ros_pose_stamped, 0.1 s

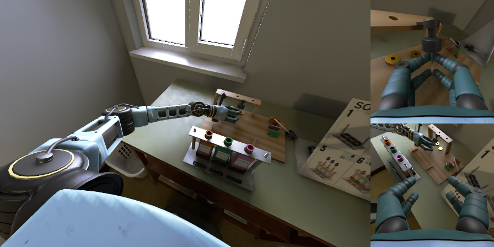R 399 -305 251, 46 62 -64, 80 -59 0, 60, tips 19 -38 131, 19 38 131, -19 38 131, -19 -38 131. L 621 -6 57, 53 -79 -31, -71 -61 35, 0, tips 19 8 130, 19 -8 131, -19 -8 131, -19 8 130. Base. Camera 122 33 508, 57 28 -77, 44 -90 0
right_pose: {position: {x: 0.3985, y: -0.3047, z: 0.2513}, orientation: {x: -0.809, y: -0.408, z: -0.378, w: 0.192}}
right_gripper: {position: 0.0596}
right_thumb: {thumb_x: 0.0186, thumb_y: -0.0381, thumb_z: 0.1308}
right_index: {index_x: 0.0186, index_y: 0.0377, index_z: 0.1312}
right_middle: {middle_x: -0.0186, middle_y: 0.0377, middle_z: 0.1312}
right_ring: {ring_x: -0.0186, ring_y: -0.0377, ring_z: 0.1312}
left_pose: {position: {x: 0.6205, y: -0.0060, z: 0.0565}, orientation: {x: 0.772, y: -0.238, z: 0.459, w: 0.369}}
left_gripper: {position: 0.0000}
left_thumb: {thumb_x: 0.0186, thumb_y: 0.0075, thumb_z: 0.1303}
left_index: {index_x: 0.0186, index_y: -0.0084, index_z: 0.1305}
left_middle: {middle_x: -0.0186, middle_y: -0.0079, middle_z: 0.1306}
left_ring: {ring_x: -0.0186, ring_y: 0.0083, ring_z: 0.1304}
base: {forward: 0.0000, left: 0.0000, turn_left: 0.000}

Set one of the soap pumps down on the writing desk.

right_pose: {position: {x: 0.3986, y: -0.3046, z: 0.2514}, orientation: {x: -0.809, y: -0.408, z: -0.378, w: 0.191}}
right_thumb: {thumb_x: 0.0186, thumb_y: -0.0383, thumb_z: 0.1308}
right_index: {index_x: 0.0186, index_y: 0.0381, index_z: 0.1312}
right_middle: {middle_x: -0.0186, middle_y: 0.0381, middle_z: 0.1312}
right_ring: {ring_x: -0.0186, ring_y: -0.0381, ring_z: 0.1312}
left_pose: {position: {x: 0.6204, y: -0.0060, z: 0.0566}, orientation: {x: 0.772, y: -0.238, z: 0.459, w: 0.369}}
left_thumb: {thumb_x: 0.0186, thumb_y: -0.0033, thumb_z: 0.1248}
left_index: {index_x: 0.0186, index_y: 0.0092, index_z: 0.1213}
left_middle: {middle_x: -0.0186, middle_y: 0.0095, middle_z: 0.1215}
left_ring: {ring_x: -0.0186, ring_y: -0.0088, ring_z: 0.1213}
base: {forward: -0.0001, left: 0.0001, turn_left: 0.000}
